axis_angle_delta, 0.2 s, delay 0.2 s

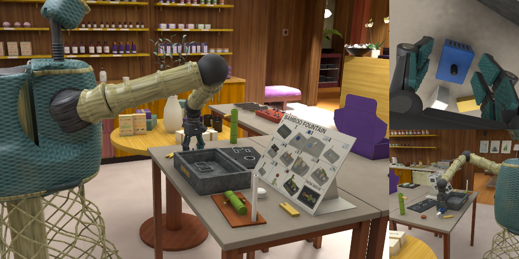R 639 9 39, 0 -1 -100, -99 -12 0, 66. Base. Camera -35 -1578 606, 38 89 -26, 92 -39 0

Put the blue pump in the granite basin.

position: 0.0 0.1 -0.5; rotation: 0.41 -0.91 0.03 0.1
base: 0.0 0.0 0.0
